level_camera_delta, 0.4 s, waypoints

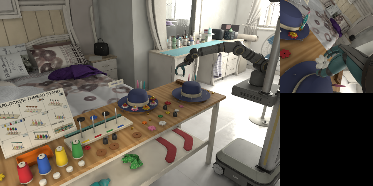R 318 564 1642, 0 100 0, -73 0 69, 50, tips 13 6 105, 20 69 106, 5 69 105. Base. Camera 784, -1 40 92, 100 2 0

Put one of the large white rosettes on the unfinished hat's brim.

R502498502500499500485t501513499i499494500m500493499 B500519500
